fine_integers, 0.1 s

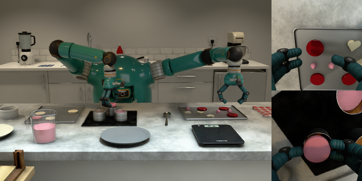R 471 -24 50, 0 1 -100, 91 -42 0, 45, tips 0 -32 130, 12 30 130, -12 30 131. L 517 566 73, 1 0 -100, -2 -100 0, 54, tips 0 36 133, 12 -35 134, -12 -35 134. Base. Camera 2003 127 448, -98 -2 -21, -2 100 -1
47119,-2413,5000,-26421,-16877,-133,4485,0,-3215,12961,1151,2967,13049,-1152,2993,13058,51734,56568,7303,-31380,371,-110,5398,0,3598,13335,1152,-3510,13449,-1152,-3510,13449,0,0,0

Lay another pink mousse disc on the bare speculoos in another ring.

47156,-2455,5004,-26417,-16885,-143,4288,0,-3104,12931,1152,2929,13021,-1151,2826,12988,51733,56572,7287,-31380,372,-106,5390,0,3553,13351,1152,-3520,13439,-1151,-3520,13439,-21,-1,0
